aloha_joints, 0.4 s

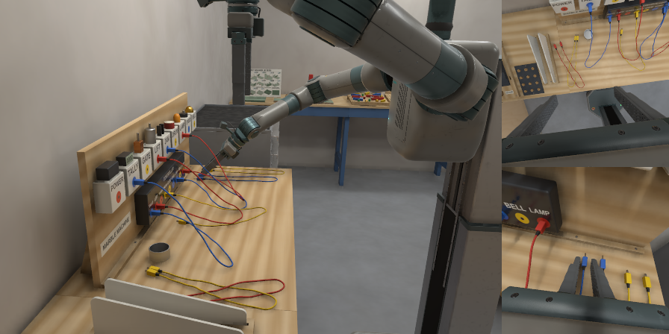R joints 63 59 -90 89 36 -32 57, 752 -438 43, 70 5 -71, 7 -100 0, 24. L joints 116 44 -88 107 -66 103 -114, 531 227 457, 0 0 -100, 0 -100 0, 128. Torso joints 785. Base. Camera 439 1114 583, 8 -95 -31, -100 -8 1
[2.026, 0.764, -1.537, 1.863, -1.149, 1.802, -1.986, 1.00, 1.107, 1.029, -1.576, 1.554, 0.623, -0.566, 0.996, 0.19, 0.785, 0.000, 0.000, 0.000]

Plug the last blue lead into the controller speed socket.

[2.025, 0.765, -1.538, 1.866, -1.150, 1.800, -1.985, 1.00, 1.083, 0.978, -1.595, 1.458, 0.600, -0.495, 1.000, 0.19, 0.786, 0.000, 0.000, 0.000]
